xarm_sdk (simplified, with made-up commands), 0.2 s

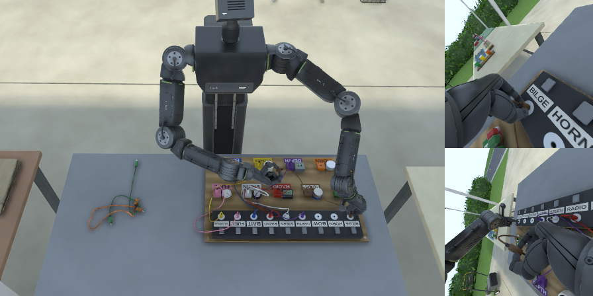R 447 184 226, -50 86 10, 66 45 -60, 3, tips 15 27 91, 15 48 92, 5 37 56, -9 35 50, -18 34 45. L 555 486 60, 1 -5 -100, -17 -98 5, 3, tips 12 -26 104, 14 -46 105, 6 -38 53, -9 -36 47, -18 -35 43. Base. Camera 1261 -97 1436, -61 4 -79, 4 100 3
right.set_servo_cartesian([446.7, 184.4, 225.9, -80.7, -52.9, 22.6])
right.set_gripper_position(36)
right.move_thumb(14.8, 26.8, 90.7)
right.move_index(15.3, 48.0, 92.1)
right.move_middle(5.4, 37.4, 55.7)
right.move_ring(-8.7, 34.8, 49.6)
right.move_little(-17.9, 33.9, 45.1)
left.set_servo_cartesian([554.9, 486.3, 59.5, 177.0, -1.1, -9.8])
left.set_gripper_position(36)
left.move_thumb(12.2, -26.0, 104.2)
left.move_index(13.7, -45.7, 105.0)
left.move_middle(5.6, -38.3, 52.5)
left.move_ring(-8.8, -35.8, 46.8)
left.move_little(-18.5, -35.4, 42.5)
base.move(0.0, 0.0, 0.0)

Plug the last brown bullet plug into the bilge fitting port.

right.set_servo_cartesian([447.6, 184.8, 225.5, -80.8, -52.9, 22.7])
right.set_gripper_position(0)
right.move_thumb(14.5, 30.2, 88.9)
right.move_index(15.4, 44.3, 90.1)
right.move_middle(5.4, 37.5, 55.8)
right.move_ring(-8.9, 34.8, 49.5)
right.move_little(-17.4, 33.9, 45.2)
left.set_servo_cartesian([554.9, 487.1, 52.4, 177.0, -0.9, -9.8])
left.set_gripper_position(0)
left.move_thumb(14.2, -41.0, 99.2)
left.move_index(16.7, -31.7, 99.0)
left.move_middle(5.5, -38.2, 52.4)
left.move_ring(-8.9, -36.0, 46.5)
left.move_little(-18.1, -35.4, 42.6)
